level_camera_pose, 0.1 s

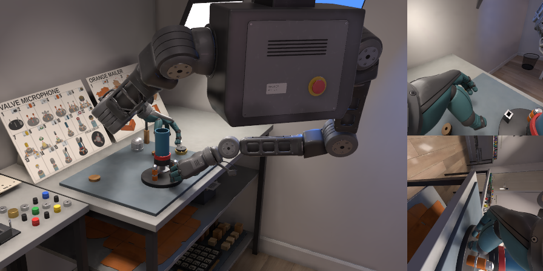R -76 701 1370, -58 62 52, -68 -2 -73, 5, tips 14 32 124, 16 60 126, 6 44 74, -10 40 66. L -112 644 1551, 25 91 -32, -78 -1 -63, 63, tips 15 -7 125, 23 -85 125, 6 -85 125, -10 -40 65. Base. Camera 738, 1 37 93, 100 -3 0
R481675593442562552432498427005t500500500i500500500m500500500r500500500 L472661638525591468422499437063t500500500i500500500m500500500r500500500 B500500500

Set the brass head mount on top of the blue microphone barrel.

R482679592444564552432500427005t506499500i501500500m500500499 L476664646515597479419500441063t500501500i500498500m501498501r500500501
